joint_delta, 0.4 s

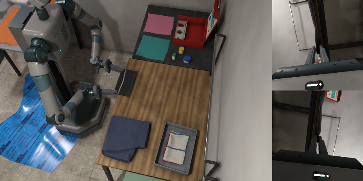R joints 19 37 -88 107 -78 -71 20, 502 -114 805, 98 20 3, -3 0 100, 9. L joints 15 35 -83 106 -78 -68 17, 502 97 804, 98 -21 3, 3 0 -100, 20. Torso joints 760. Base. Camera 923 -1089 2436, -14 53 -84, 97 22 -2

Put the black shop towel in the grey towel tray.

R493467492395369453584515 L498469487394358453595500
